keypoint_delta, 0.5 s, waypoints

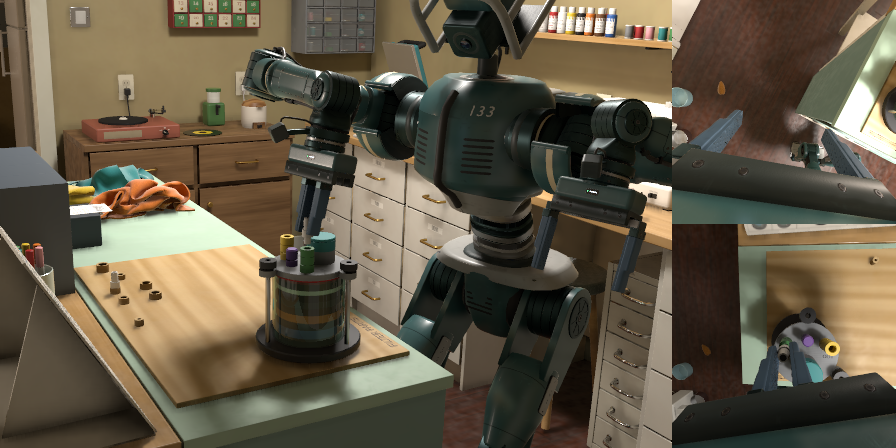R -35 351 1232, -18 97 -18, -68 0 73, 16. L 335 354 1051, -25 94 -24, -69 0 72, 110. Base. Camera 575, 1 27 96, 100 -2 0

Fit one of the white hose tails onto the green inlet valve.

R500518500494500507506500494 L500500500 B500500500
